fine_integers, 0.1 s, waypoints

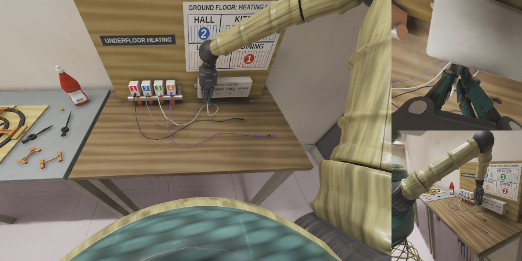R 759 -214 86, 0 0 -100, -17 -98 0, 11. Base. Head -12 49. Camera 126 -17 593, 64 -14 -76, -22 -98 0
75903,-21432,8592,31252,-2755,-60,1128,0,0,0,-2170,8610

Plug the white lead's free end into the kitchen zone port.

76679,-21426,8612,31249,-2922,-36,0,-1,0,1,-2150,8600
